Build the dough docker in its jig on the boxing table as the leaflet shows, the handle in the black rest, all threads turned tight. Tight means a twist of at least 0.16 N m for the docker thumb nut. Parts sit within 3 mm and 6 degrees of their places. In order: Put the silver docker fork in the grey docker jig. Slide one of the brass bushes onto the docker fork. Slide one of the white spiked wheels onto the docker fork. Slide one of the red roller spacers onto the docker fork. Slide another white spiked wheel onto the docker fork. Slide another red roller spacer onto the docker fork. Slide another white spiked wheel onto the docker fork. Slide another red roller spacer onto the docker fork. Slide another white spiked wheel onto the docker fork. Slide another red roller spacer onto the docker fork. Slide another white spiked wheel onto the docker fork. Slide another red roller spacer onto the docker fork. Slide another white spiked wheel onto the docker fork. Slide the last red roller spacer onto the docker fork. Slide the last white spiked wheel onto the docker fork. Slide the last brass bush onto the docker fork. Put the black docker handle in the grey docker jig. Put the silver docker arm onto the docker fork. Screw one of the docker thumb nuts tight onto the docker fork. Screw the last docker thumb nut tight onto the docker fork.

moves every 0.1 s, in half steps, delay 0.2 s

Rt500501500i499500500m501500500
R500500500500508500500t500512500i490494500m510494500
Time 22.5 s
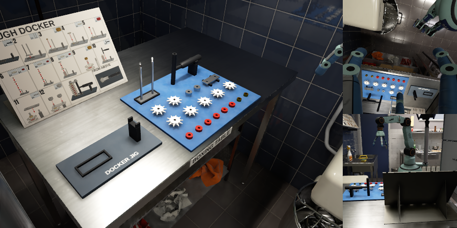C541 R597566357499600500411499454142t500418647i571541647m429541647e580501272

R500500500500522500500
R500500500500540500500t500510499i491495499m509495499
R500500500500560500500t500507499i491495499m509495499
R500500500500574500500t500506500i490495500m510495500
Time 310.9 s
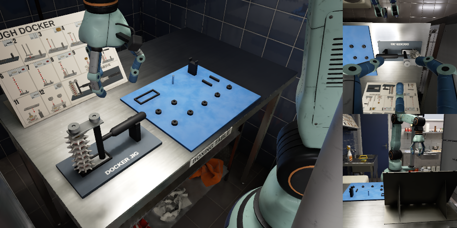C541 R469576366500600500404500472074t500455646i539522646m461523647e552500340

hold
hold
hold
hold
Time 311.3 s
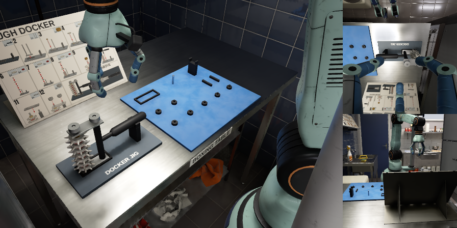C541 R469576366500600500404500472074t500455646i539522646m461523647e552500340

done
